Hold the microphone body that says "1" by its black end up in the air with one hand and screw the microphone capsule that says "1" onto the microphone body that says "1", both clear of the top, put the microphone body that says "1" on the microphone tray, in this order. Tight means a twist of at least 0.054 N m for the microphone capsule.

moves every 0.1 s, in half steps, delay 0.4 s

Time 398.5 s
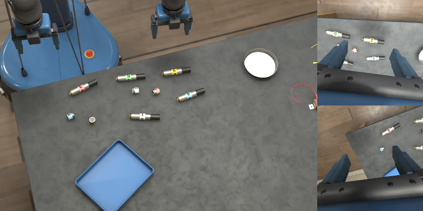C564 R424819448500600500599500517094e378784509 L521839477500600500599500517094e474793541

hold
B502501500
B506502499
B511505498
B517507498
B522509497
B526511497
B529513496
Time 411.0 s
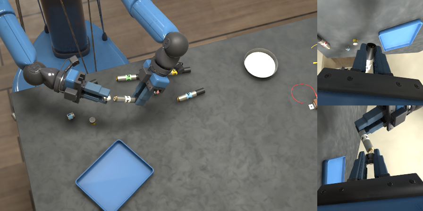C564 R474845421595506470515405527019e376827505 L496855424454579460536475410019e484826515

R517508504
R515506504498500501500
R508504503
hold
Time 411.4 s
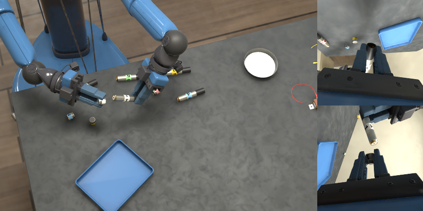C564 R471844418592501460520413545019e375827507 L495855424453578458537475411019e484826516

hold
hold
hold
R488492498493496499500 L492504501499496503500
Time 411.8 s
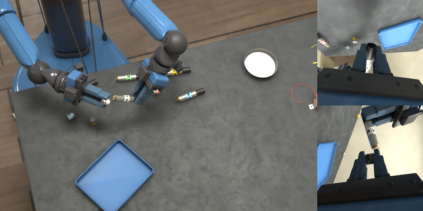C564 R474845418592500460521414547019e376827506 L495855424453578458537475411019e484826516

R474488496485490500500 L482510503501494502500
R467494494476486499500 L470514506502488504500
R463502494471482499500 L464518507502484506500
R463508494469482498500 L461520506503484507500
R467512494471482497500 L464518507503484507500
R486514502475486498500 L470516506502486506500
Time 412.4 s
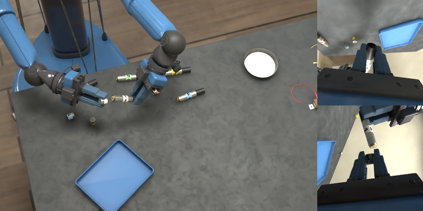C564 R470844418593497465518418554019e375827505 L493856424454578457540475412019e481827520

R504514509481490497500 L478512505501492502500
R508508508490494498500 L486506504501496502500
hold
R500500500
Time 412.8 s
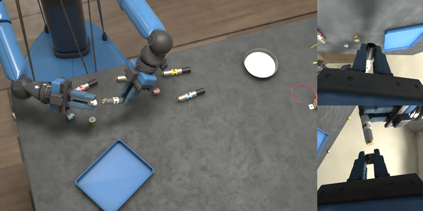C564 R463846417597490477509431571019e376826499 L485860426456577454551479417019e478827525

hold
R500500500
R504502500
R512504502499500503500
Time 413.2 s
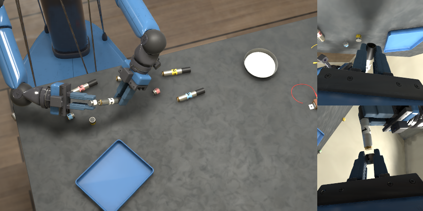C564 R464848418598487483505437578019e378825496 L482862426456576452555481419019e477828527

R512504502
R508504503
R506504504
R504504505
R503502503
